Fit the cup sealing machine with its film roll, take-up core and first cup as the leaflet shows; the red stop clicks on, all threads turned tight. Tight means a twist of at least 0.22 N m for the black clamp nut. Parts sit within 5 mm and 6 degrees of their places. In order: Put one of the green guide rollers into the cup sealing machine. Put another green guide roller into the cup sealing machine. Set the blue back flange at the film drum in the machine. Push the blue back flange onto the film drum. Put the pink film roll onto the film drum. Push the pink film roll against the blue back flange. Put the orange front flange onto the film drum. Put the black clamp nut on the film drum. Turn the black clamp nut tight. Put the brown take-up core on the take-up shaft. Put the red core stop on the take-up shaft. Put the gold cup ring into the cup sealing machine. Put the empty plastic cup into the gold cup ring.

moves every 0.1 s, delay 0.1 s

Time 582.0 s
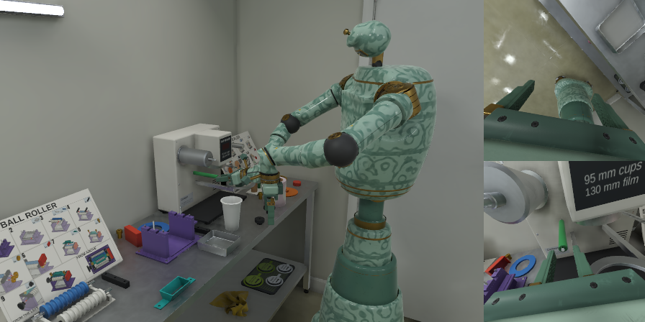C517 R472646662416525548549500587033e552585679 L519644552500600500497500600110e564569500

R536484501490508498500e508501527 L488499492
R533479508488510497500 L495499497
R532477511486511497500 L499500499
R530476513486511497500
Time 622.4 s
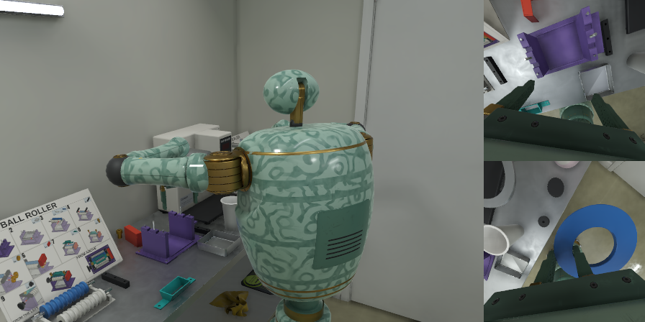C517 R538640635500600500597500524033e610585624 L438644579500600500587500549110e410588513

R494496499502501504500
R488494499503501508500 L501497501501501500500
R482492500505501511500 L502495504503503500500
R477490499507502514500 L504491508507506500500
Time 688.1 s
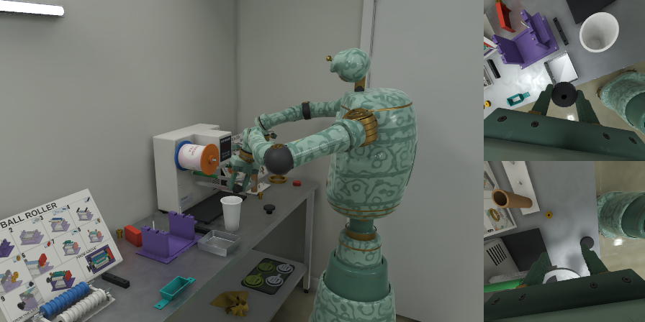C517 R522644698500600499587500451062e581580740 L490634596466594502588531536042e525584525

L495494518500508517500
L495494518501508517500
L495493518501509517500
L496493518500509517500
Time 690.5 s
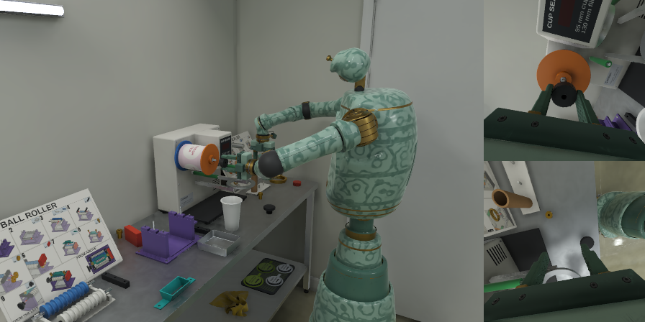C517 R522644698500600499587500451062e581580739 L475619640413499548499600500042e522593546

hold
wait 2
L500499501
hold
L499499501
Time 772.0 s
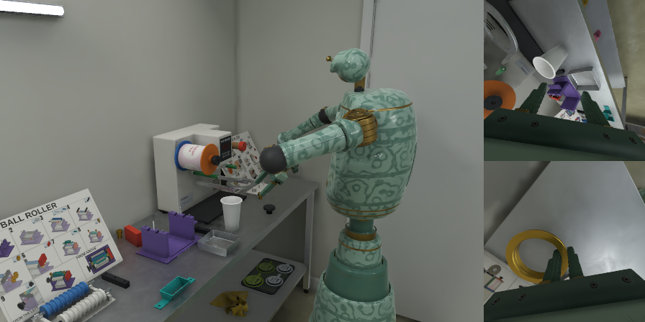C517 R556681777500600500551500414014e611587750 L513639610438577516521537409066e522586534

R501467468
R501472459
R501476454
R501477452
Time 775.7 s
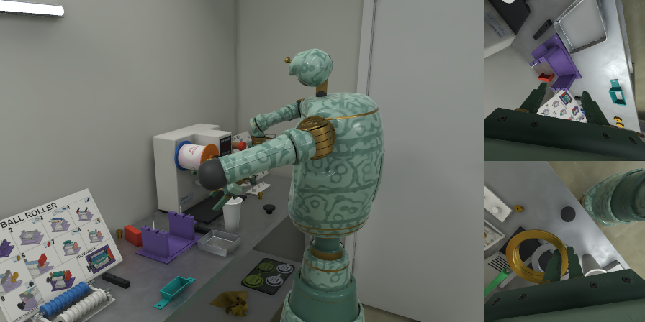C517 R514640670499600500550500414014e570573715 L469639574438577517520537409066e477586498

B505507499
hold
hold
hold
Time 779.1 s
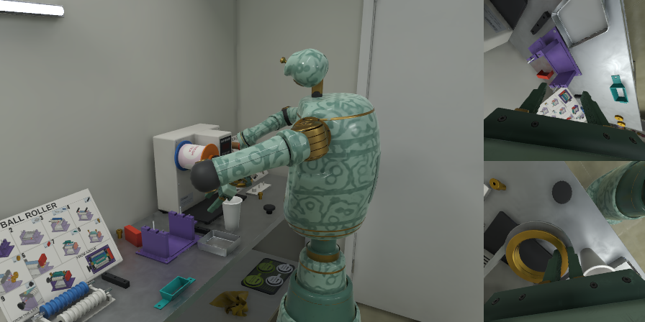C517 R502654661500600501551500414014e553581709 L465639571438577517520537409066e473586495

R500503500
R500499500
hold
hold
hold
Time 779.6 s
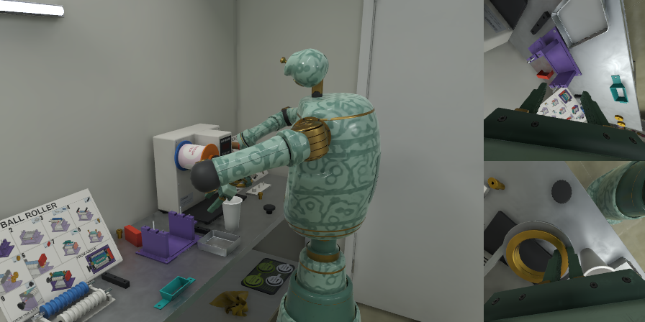C517 R502655661500600501551500414014e553582708 L465639571438577517520537409066e473586495

hold
hold
R501500500500500500516
hold
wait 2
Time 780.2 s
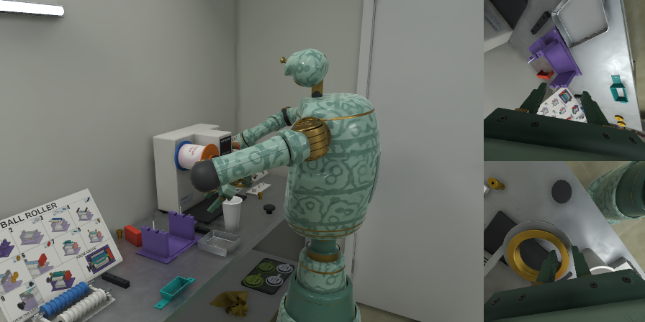C517 R502655661500600501551500414030e553582708 L465639571438577517520537409066e473586495

R500499500
R500496500
R500492500
R500483499
R499475497500500501540
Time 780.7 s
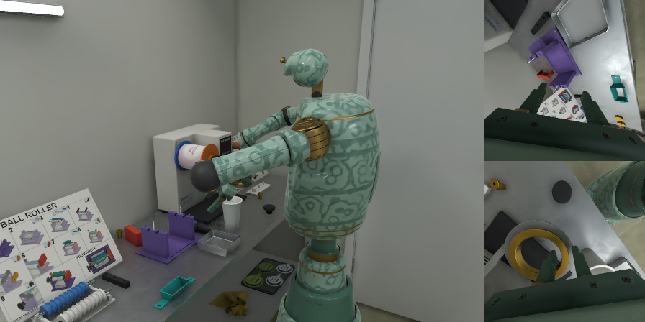C517 R502653661500600501551500414030e553581709 L465639571438577517520537409066e473586495

R494473490498500503540
R488476480496500505540
R480486468494500509540
R474498459493500512532
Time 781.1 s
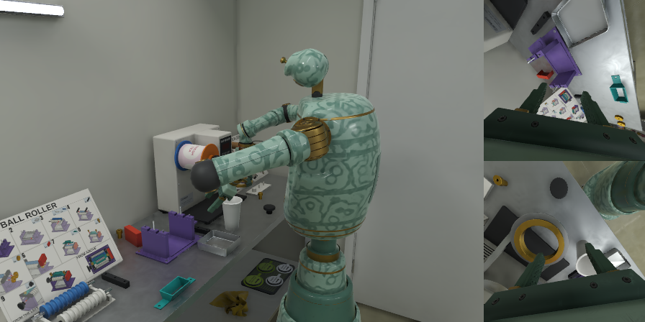C517 R500643657496600498551500414079e552577709 L465639571438577517520537409066e473586495

R472506455492500514500
R473510456492499514500
R478514463493499511500
R485520474495500508500
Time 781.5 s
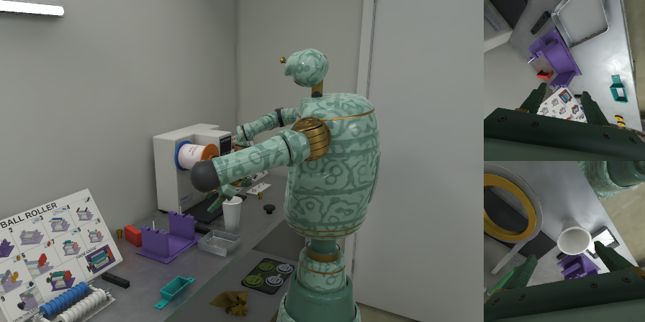C517 R488644639478597488551501414110e543583704 L465639571438577517520537409066e473586495

R492523486497500505500
R497524494498500503500
R500519498
R500512500
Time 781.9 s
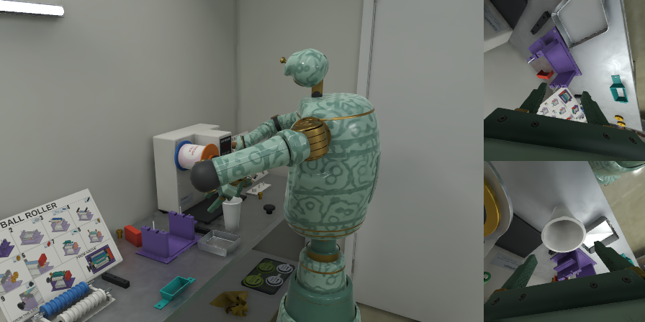C517 R484653632471594483551500414110e540591700 L465639571438577517520537409066e473586495

R500506500
hold
R501500500
hold
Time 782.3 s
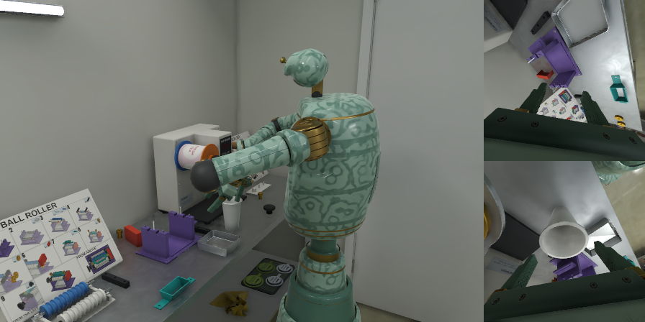C517 R484657632471594483551500414110e541593700 L465639571438577517520537409066e473586495

hold
R500500500
R500501500
R500503499
R501505499
R501505499
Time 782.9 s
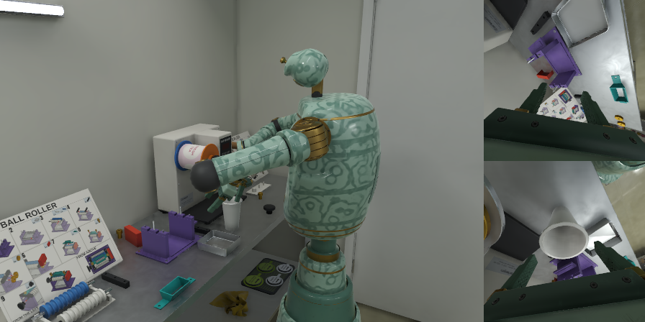C517 R484658632471594483551500414110e541594700 L465639571438577517520537409066e473586495

R500505500500500500497
R500505500
R501505499
R501505499500500500497
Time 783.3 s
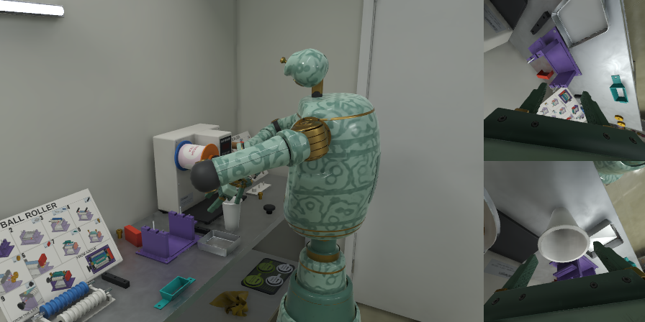C517 R484660631471594483551500414107e541595699 L465639571438577517520537409066e473586495

R501505500
R500504500500500500497
R500503500
hold
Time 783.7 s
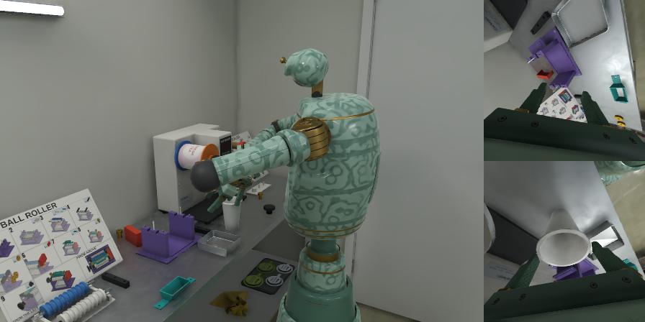C517 R484662631471594483551500414101e541596699 L465639571438577517520537409066e473586495

hold
R501499500500500500497
R501499500500500500496
R500500500
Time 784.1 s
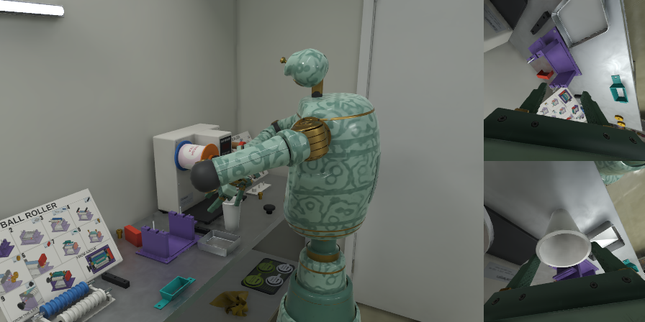C517 R484663631471594483551500414098e541596699 L465639571438577517520537409066e473586495

R500500500500500500497
hold
R500499500500500500497
hold
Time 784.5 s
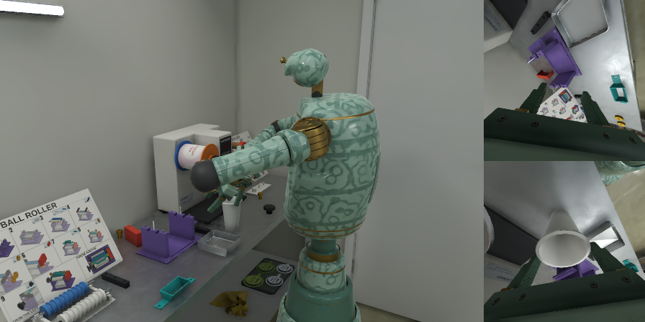C517 R484663631471594483551500414095e541596699 L465639571438577517520537409066e473586495

hold
R501500499
hold
hold
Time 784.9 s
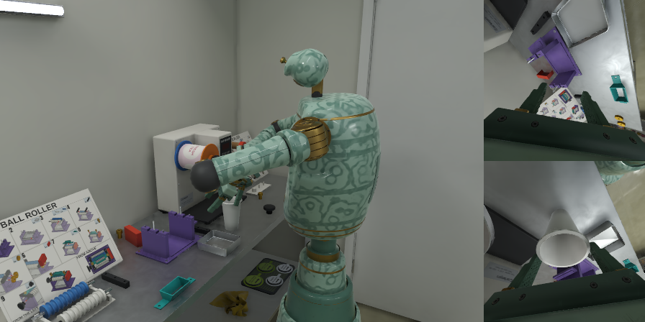C517 R484663631471594483551500414093e541596699 L465639571438577517520537409066e473586495

hold
R500496500500500500497
R500491500500500500496
R500480500500500500509
R501470500500500500497
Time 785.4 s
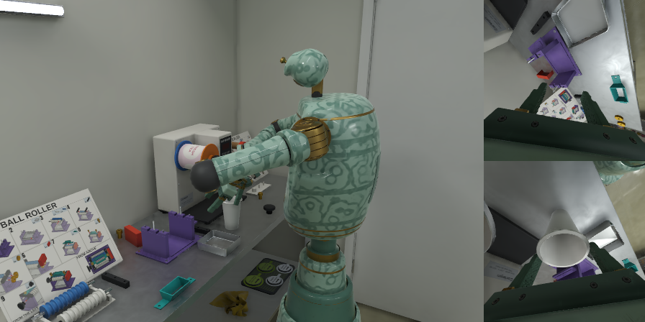C517 R484661631471594483551500414091e541595699 L465639571438577517520537409066e473586495

R503459501501500499496
R505453503502500497509
R509449505504499493497
R513449508506499490500
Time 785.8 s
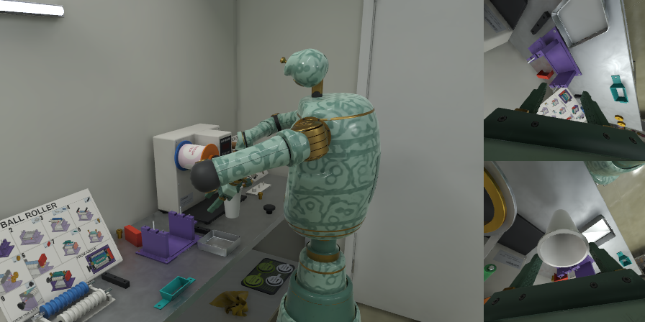C517 R485645632472595484551500414090e540587701 L465639571438577517520537409066e473586495

R515448510507500488509
R516449511508500487500
R516454515507500488497
R514461520505500492496
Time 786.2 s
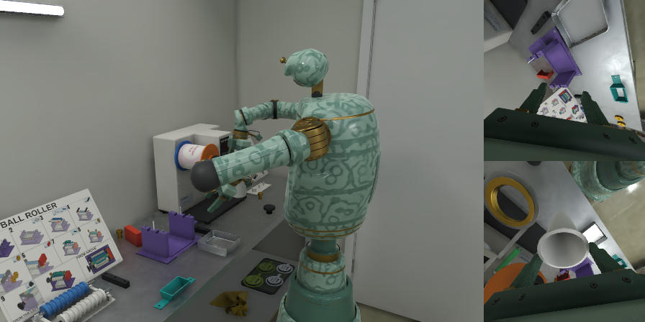C517 R491623636487599493552500414089e536570702 L465639571438577517520537409066e473586495

R509474530501501498509
R505485540497501504500
R502495548494501509509
R500501550493500513500
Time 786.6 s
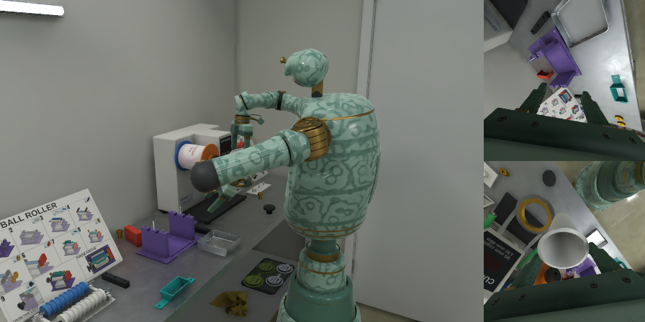C517 R494611648491599494551500414089e546563707 L465639571438577517520537409066e473586495

R499507546494500513500
R499511540495501511500
R499516528497501508500
R500518516498500505500
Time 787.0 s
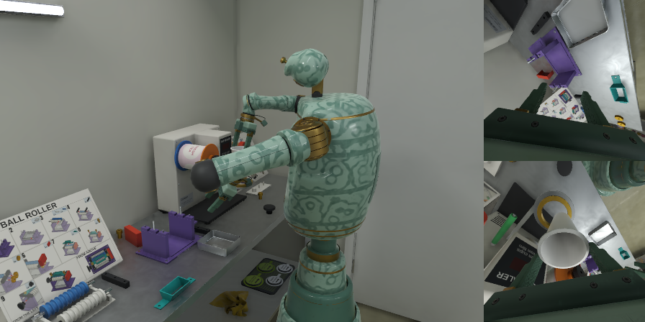C517 R494614667474595484551500414089e570568713 L465639571438577517520537409066e473586495

R500515507
R500511502
hold
R501502499
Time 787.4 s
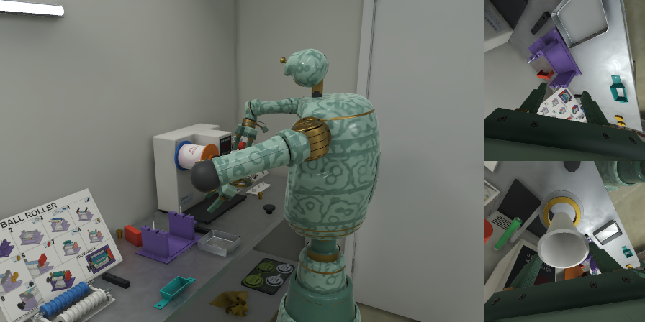C517 R494621672470594483550500414089e575570713 L465639571438577517520537409066e473586495

hold
hold
R500502499
R500506499499500500500
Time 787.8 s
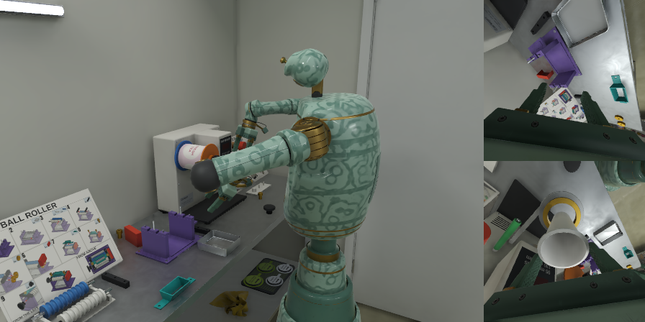C517 R494621672470594483550500414089e575570713 L465639571438577517520537409066e473586495

R500513498499500499500
R500519498499500498500
R500526498
R500531499499501499500
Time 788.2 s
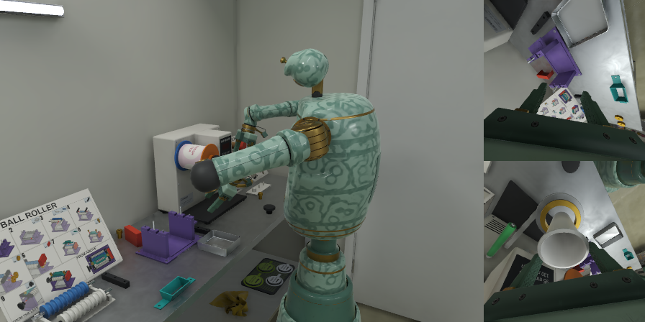C517 R494628671472594481551498414089e574572713 L465639571438577517520537409066e473586495

R501534500
R501535500
R501532500
R501528499e495505499
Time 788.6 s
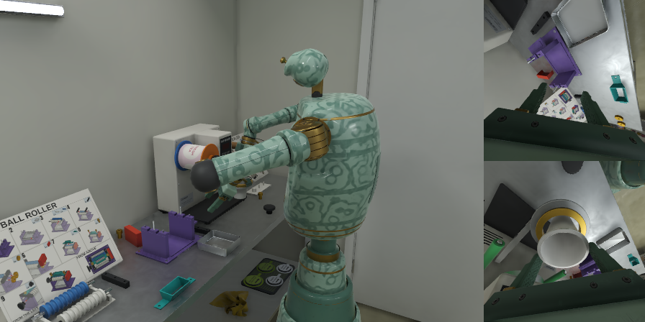C517 R494644671472594481550497413089e572577713 L465639571438577517520537409066e473586495

R500520500
R500511500
R501505500
hold
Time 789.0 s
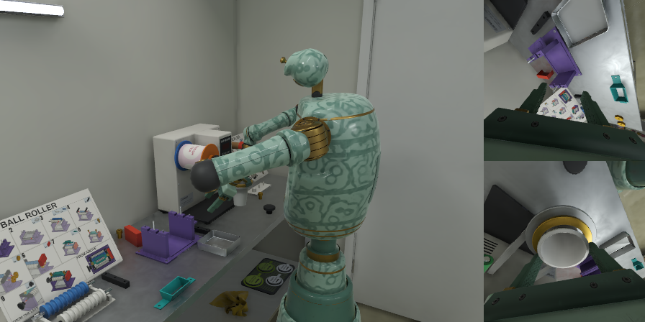C517 R494650671472594481550497413089e571578713 L465639571438577517520537409066e473586495

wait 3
R500500500
R500501500
R501503499
R501503499
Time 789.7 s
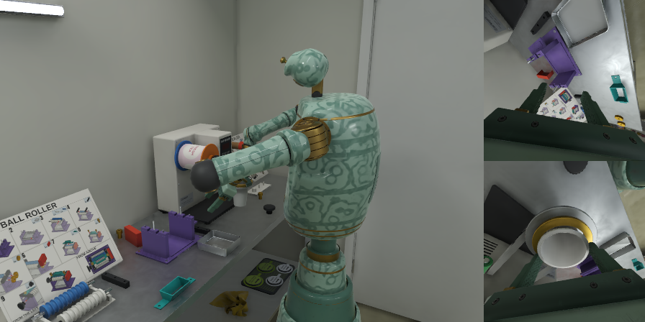C517 R494651671472594481550497413089e571578712 L465639571438577517520537409066e473586495

R500504500
R500504500
R500503500
R501503500
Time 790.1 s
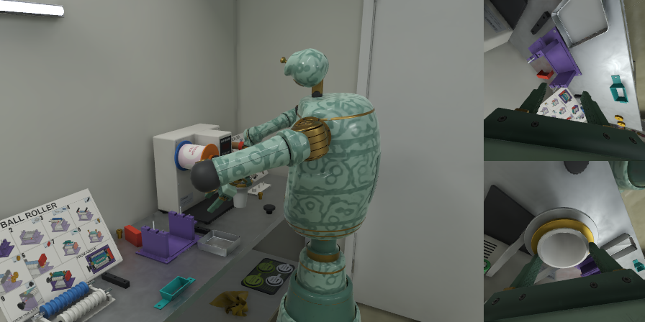C517 R494652671472594481550498413089e571578712 L465639571438577517520537409066e473586495

R500500500
hold
hold
hold
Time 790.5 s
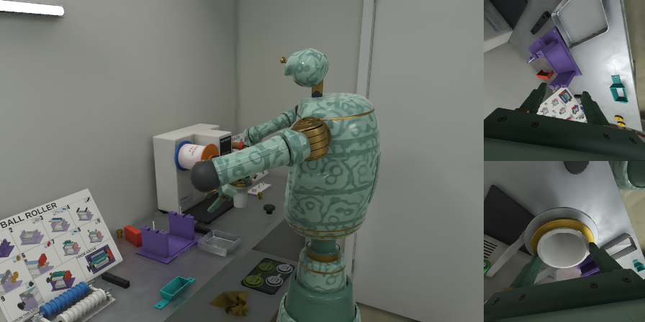C517 R494652671472594481550497413089e571578712 L465639571438577517520537409066e473586495

hold
hold
R501500500500500500517
hold
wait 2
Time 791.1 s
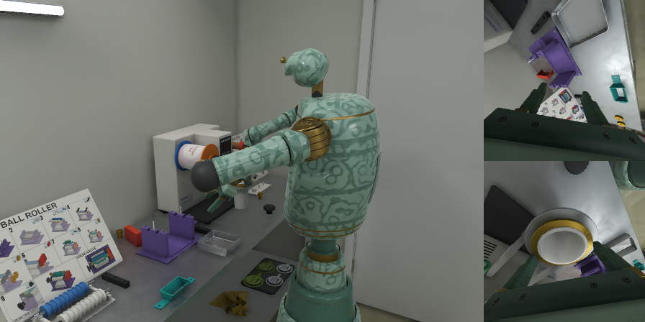C517 R494652671472594481550498413106e571578712 L465639571438577517520537409066e473586495

R500498500
R500495500
R500487499
R502477498
R507469496
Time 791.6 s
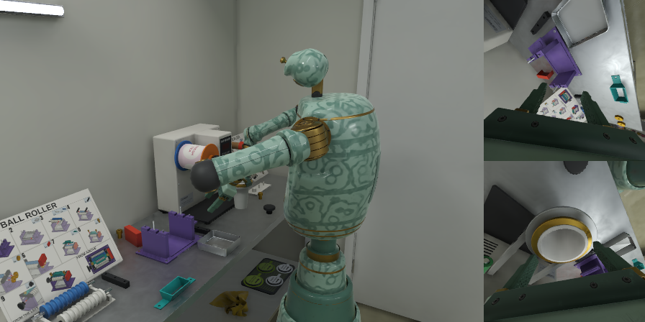C517 R494650671472594481550498413106e572578713 L465639571438577517520537409066e473586495

R514465492
R522468487
R529475483
R529483483
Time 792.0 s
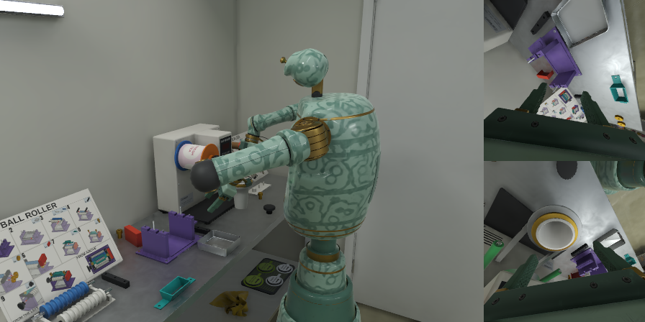C517 R500636668472594481550498413106e577573713 L465639571438577517520537409066e473586495

R522490487
R513495492
R506498496
hold
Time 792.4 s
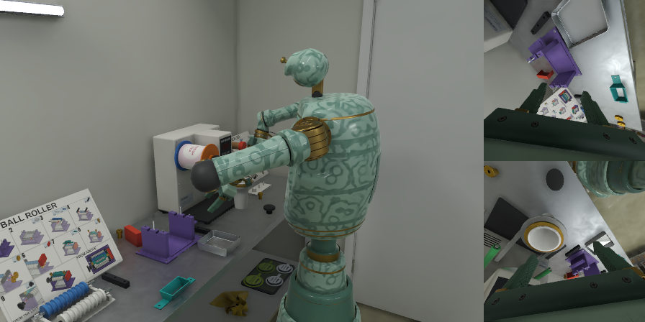C517 R509631662472594481550498413106e584571713 L465639571438577517520537409066e473586495

hold
hold
hold
hold
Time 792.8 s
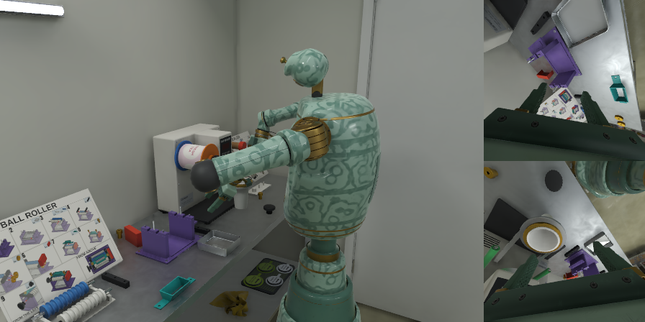C517 R509631662472594481550497413106e584571713 L465639571438577517520537409066e473586495

hold
hold
hold
hold
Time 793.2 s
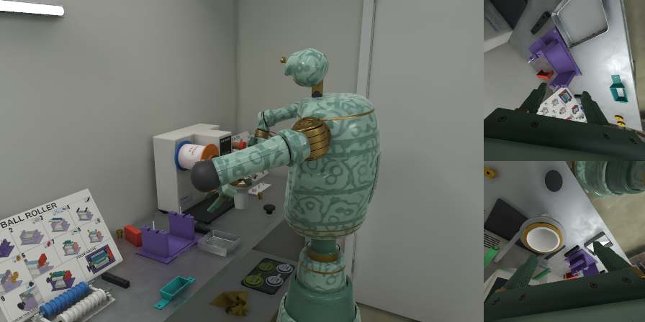C517 R509631662472594481550497413106e584571713 L465639571438577517520537409066e473586495

done
